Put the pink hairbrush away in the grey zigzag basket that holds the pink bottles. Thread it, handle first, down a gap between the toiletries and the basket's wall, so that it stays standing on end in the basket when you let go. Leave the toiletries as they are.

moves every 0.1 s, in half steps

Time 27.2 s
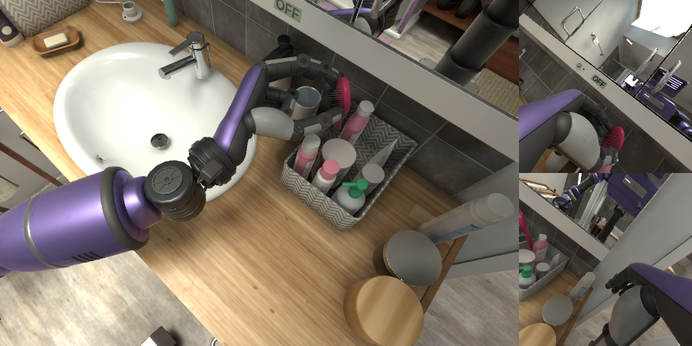C563 R600595257500600500565500576168t526482716i537682718m507683719r478684713l451681680e585552110 L537605346598512517514521403040t526451718i542384720m511386719r482425598l461427589e358614255

L511520526486500509500
L511520524484498509500
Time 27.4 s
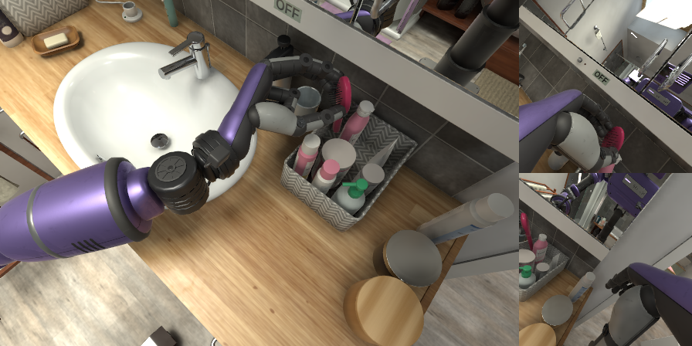C563 R600595257500600500565500576168t526482716i537682718m507683719r478684713l451681680e585552110 L539608349597515516514515402040t526451718i542384720m511386719r482425598l461427589e359611258

L513516523484498509500
L515514523484496511500
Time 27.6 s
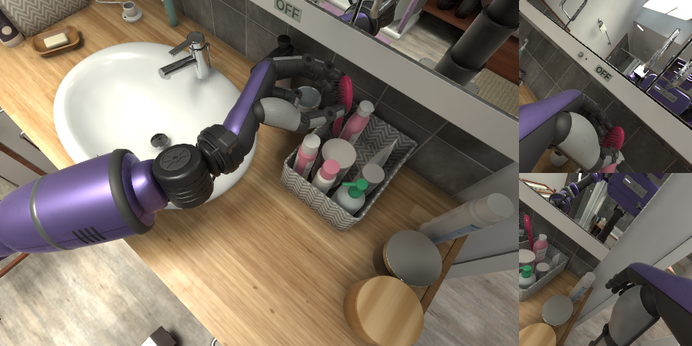C563 R600595257500600500565500576168t526482716i537682718m507683719r478684713l451681680e585552110 L541610352597519516515509402040t526451718i542384720m511386719r482425598l461427589e360608262

L515512521484494511500
L515512519486494509500
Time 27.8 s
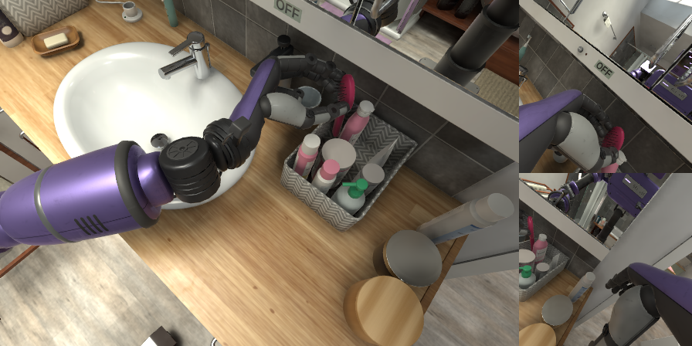C563 R600595257500600500565500576168t526482716i537682718m507683719r478684713l451681680e585552110 L542612354596522517516505401040t526451718i542384720m511386719r482425598l461427589e363605265

L513512521486494509500
L515510519486494509500
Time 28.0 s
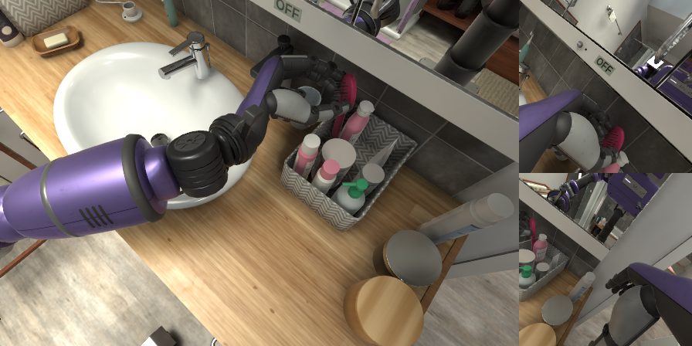C563 R600595257500600500565500576168t526482716i537682718m507683719r478684713l451681680e585552110 L544614357595526518519498402040t526451718i542384720m511386719r482425598l461427589e366603267

L515508519486492509500
L515508517486492509500e564470506
